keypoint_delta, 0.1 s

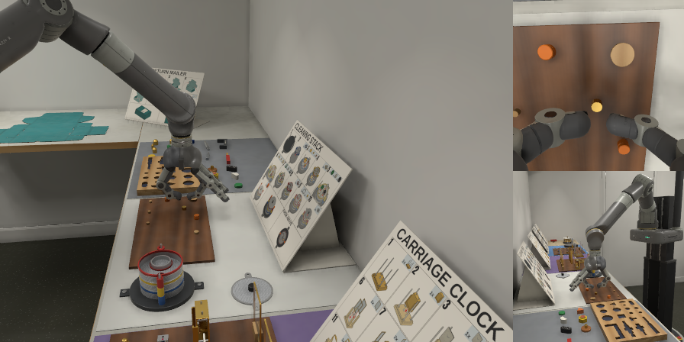R -209 567 1146, 0 100 0, 99 0 10, 15, tips 0 -20 157, 30 125 157, 0 18 160, -30 124 157. Base. Camera 613, 1 38 92, 100 -2 0

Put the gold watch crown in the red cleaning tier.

R499508500t500500500i500500500m500500500r500500500 B500500500
